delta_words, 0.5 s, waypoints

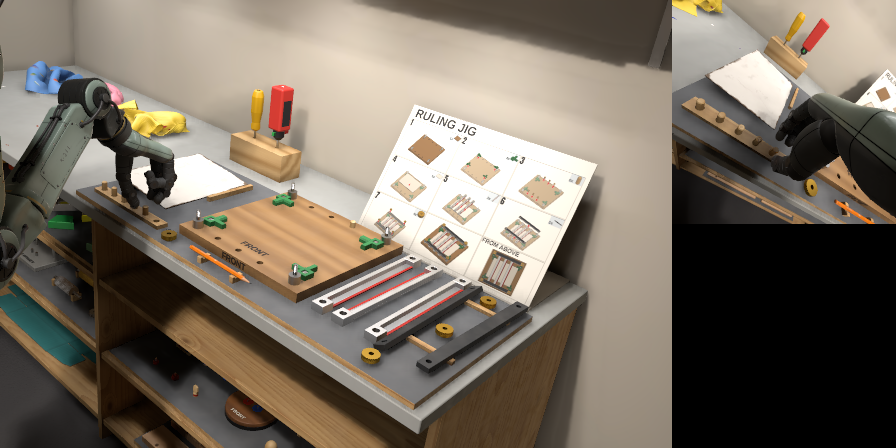R -321 584 1289, 3 100 3, 67 -5 74, 27, tips 19 33 148, 30 78 150, 8 79 149, -13 48 79. Base. Camera 1406, 5 42 91, 99 -12 0

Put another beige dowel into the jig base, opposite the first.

R left 1 down 18 away 2 tipaway 0 close 13t500505500i500491500m500492500r500501500 B500500500
